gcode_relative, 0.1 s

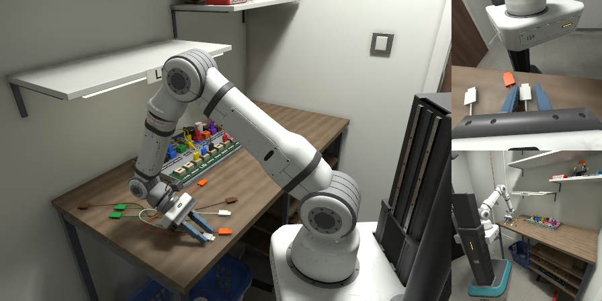R 342 -143 18, -75 33 -57, 40 92 0, 31. Base. Camera 268 553 651, 1 -88 -47, -100 1 -4

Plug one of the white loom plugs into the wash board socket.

G4 P0
